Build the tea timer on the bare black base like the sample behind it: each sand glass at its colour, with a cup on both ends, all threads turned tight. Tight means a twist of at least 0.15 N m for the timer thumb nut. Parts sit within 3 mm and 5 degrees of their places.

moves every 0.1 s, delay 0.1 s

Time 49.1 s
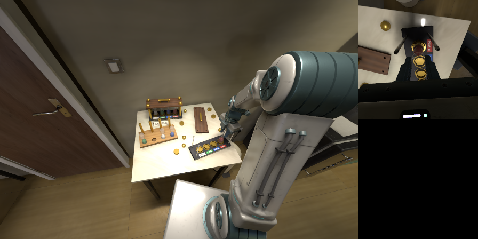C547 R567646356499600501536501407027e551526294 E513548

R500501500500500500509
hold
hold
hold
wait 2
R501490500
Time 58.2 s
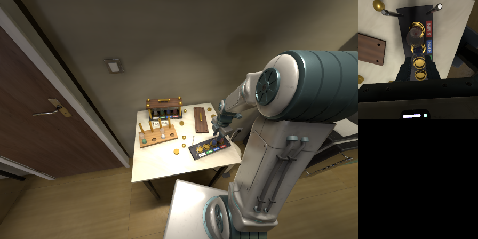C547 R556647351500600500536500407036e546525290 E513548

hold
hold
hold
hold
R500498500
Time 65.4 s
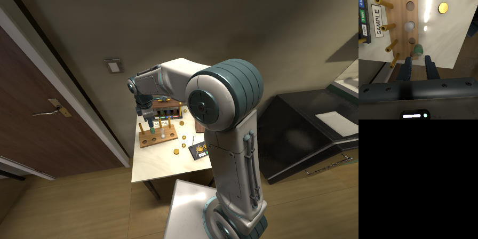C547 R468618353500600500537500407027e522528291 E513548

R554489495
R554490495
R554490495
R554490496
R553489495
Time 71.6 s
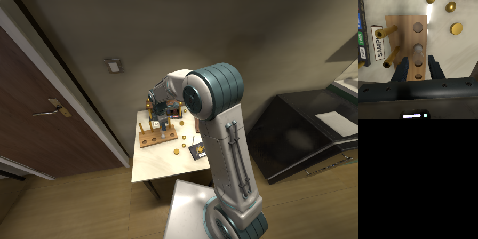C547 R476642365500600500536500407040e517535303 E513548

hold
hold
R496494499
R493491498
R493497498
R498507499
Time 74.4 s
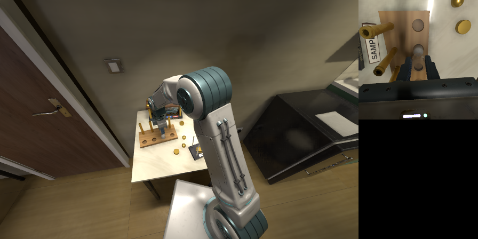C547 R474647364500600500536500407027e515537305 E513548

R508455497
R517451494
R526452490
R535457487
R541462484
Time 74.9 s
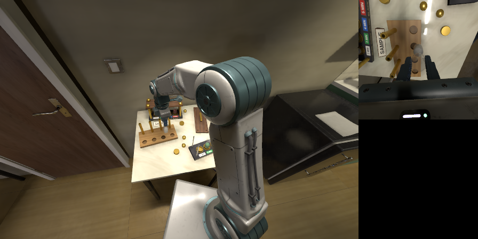C547 R484624360500600500537500407027e525527292 E513548

R545467483
R546469482
R547471482
R548473481
R549476480
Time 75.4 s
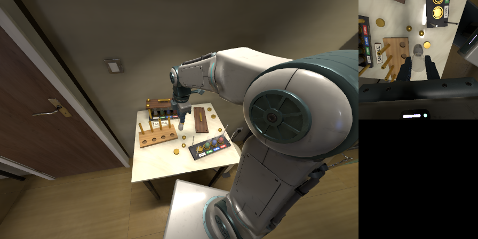C547 R508608351499600500536500407027e539520274 E513548

R549482480
R548500482
R543520484
R530539488
R517550493
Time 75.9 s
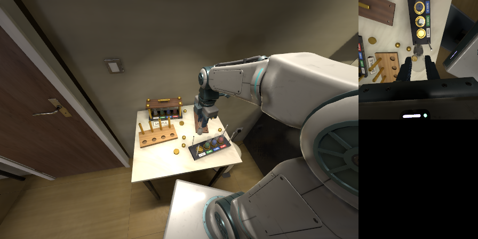C547 R530612342499600500537500407027e544519263 E513548

R507557497
R502556499
R500548499
R500538500
R500526500
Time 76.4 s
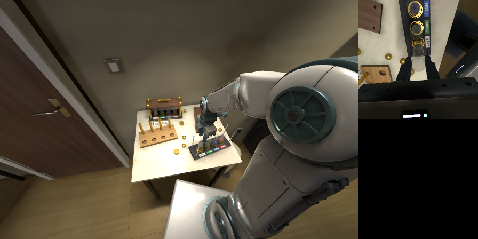C547 R532638342500600500536500407027e541521277 E513548

R500516500
R500507500
hold
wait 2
R500500500
R500502500
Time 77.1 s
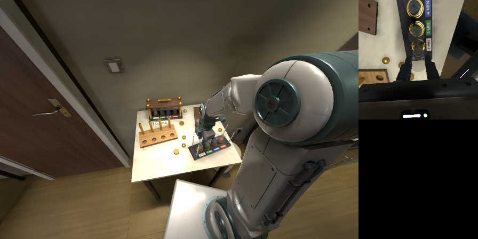C547 R532642342500600500536500407027e540521280 E513548

R500504500
R500505500
R500505500
R500505499
R500505499
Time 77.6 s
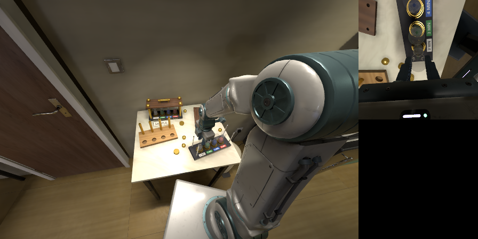C547 R532644342500600500536500407027e540522282 E513548

R500505500
R500504500
hold
R501500500500500500509
hold
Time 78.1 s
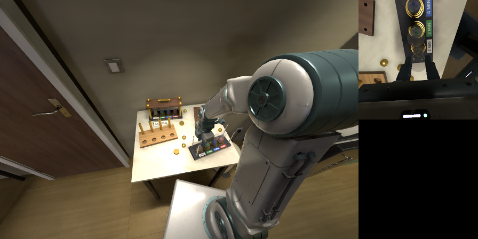C547 R532646341500600500536500407027e539522283 E513548

hold
hold
hold
hold
hold
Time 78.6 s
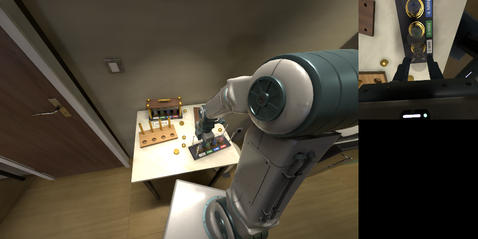C547 R532646342500600500536500407036e539522283 E513548

R500491500
R499480500
R499468500
R496461500
R485460500500499500500
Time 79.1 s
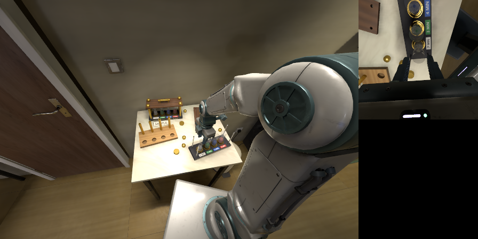C547 R531635342500600500536500407036e541520274 E513548

R473467499500498500512
R461487498500497500500
R455507498500497500500
R455522499500497500500
R458529499500497500500
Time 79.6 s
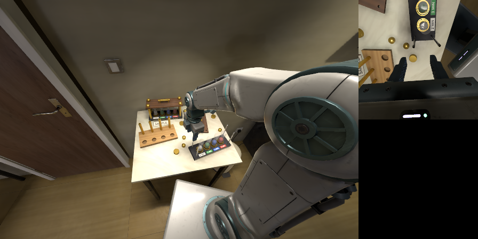C547 R515629341500600500540500408048e540520272 E513548

R464536498500497501500
R469540498500497501500
R476545499
R482546499
R489543499
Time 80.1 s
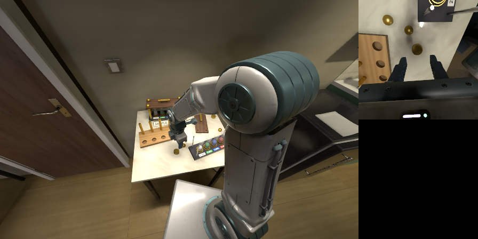C547 R498650340500600500544500410048e530525288 E513548

R495537499
R499527500
R500518500
R500508500
R500503499
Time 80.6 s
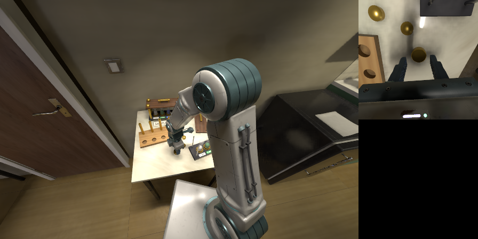C547 R496665340500600500544500410048e521532300 E513548

hold
hold
R500504501
R501509501500499500500
R501512500
R501513499
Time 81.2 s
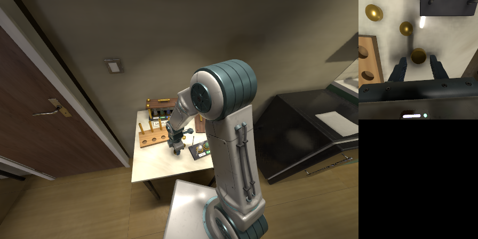C547 R496667340500600500544500410048e521533301 E513548

R500510500
R500506500
hold
hold
R500499500500500500484
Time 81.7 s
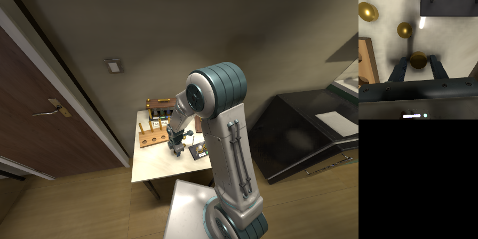C547 R496671340500600500545500411048e519535304 E513548

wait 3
R500500500500500500496
hold
hold
R501489500
R501477500
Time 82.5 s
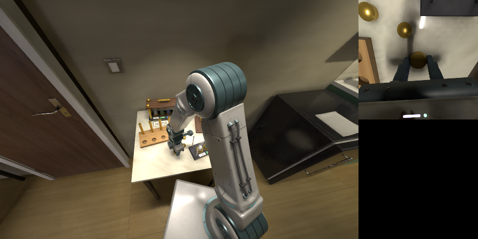C547 R496670340500600500545500411035e520534303 E513548

R500464500
R500455500
R503447501
R508444502
R517446504
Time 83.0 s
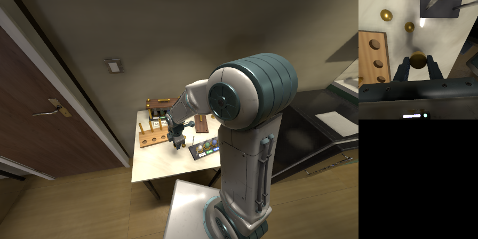C547 R497646340500600500545500411035e529525287 E513548

R525451506
R537461507
R547472510
R553485512
R556494512
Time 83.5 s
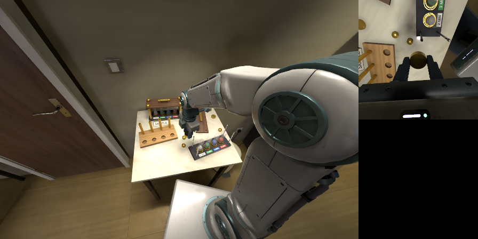C547 R514628344499600500545500411035e538521276 E513548

R557499512
R557500512
R557500512
R557500512
R557502512
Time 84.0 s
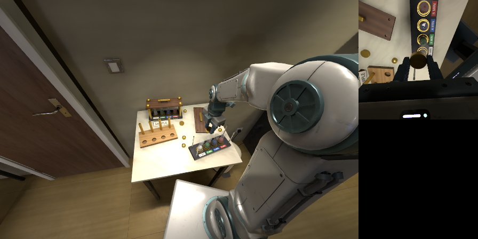C547 R547627351499600500545500411035e544521277 E513548

R555506512
R544512510
R531517507
R516517503
R506513501
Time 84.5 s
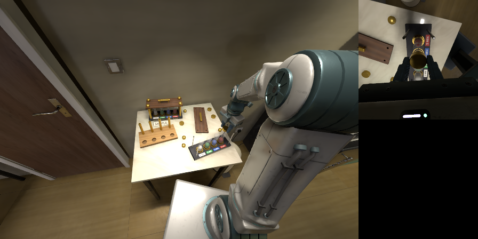C547 R567634355500600500545500411035e548523287 E513548

hold
R499502500500501500500
hold
hold
hold
R500502500
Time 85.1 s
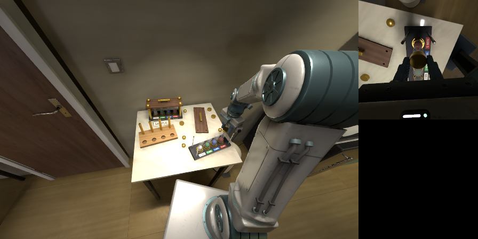C547 R567635355500600500544500410035e548524288 E513548

R500504500
R500506500
R500505500
R500505500
R500505500
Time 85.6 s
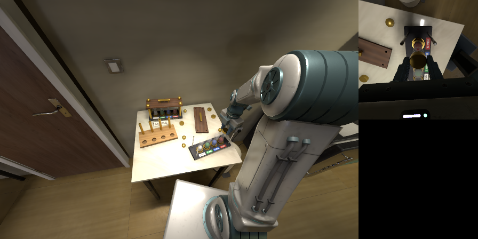C547 R567638355500600500544500410035e548524290 E513548

R500505500
R500505500
R500505500
R500506500
R500506500
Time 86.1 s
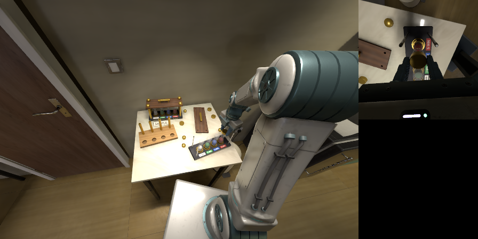C547 R567641355500600500544500410035e548525292 E513548

R500505500
hold
R500501500500500500510
R500500500500500500509
hold
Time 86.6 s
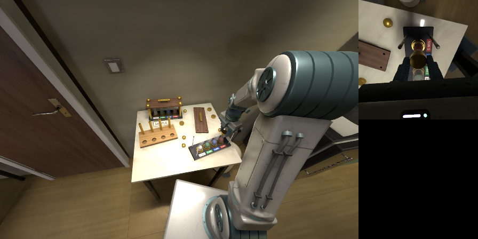C547 R567642355500600500544500410045e548525293 E513548

hold
hold
hold
R500490500
R500480500
R501468504
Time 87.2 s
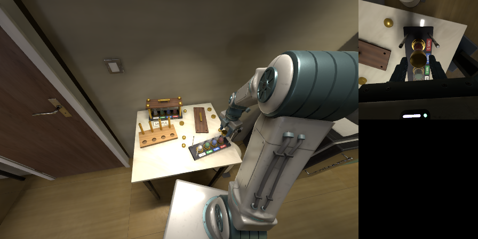C547 R567640355500600500544500410044e548525292 E513548

R501463510500500500504
R501469525
R501482539
R501500549
R501513550e497521546
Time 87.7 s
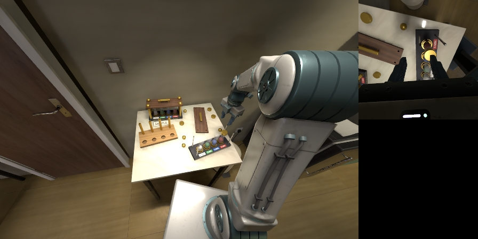C547 R567626367500600500544500410048e548525291 E513548

R502521548
R501525547
R502526547
R502527546
R501528545
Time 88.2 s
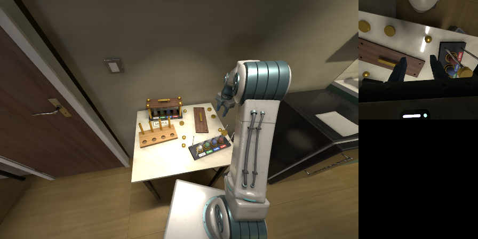C547 R568637392500600500544500410048e547538314 E513548

R501531543
R502535540
R502538535
R501538525
R500535516
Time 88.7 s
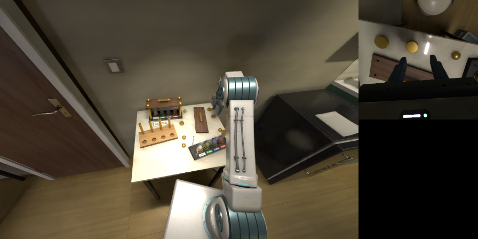C547 R568656413500600499544499410048e550561336 E513548

R500527507
R500518503
R500509500
hold
hold
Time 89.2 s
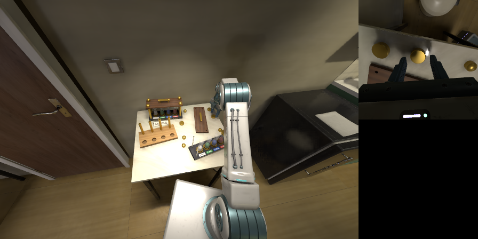C547 R568665415500600500544500410048e550566340 E513548

hold
R500504500
R500509501
R500513501
R500513500
R500509499
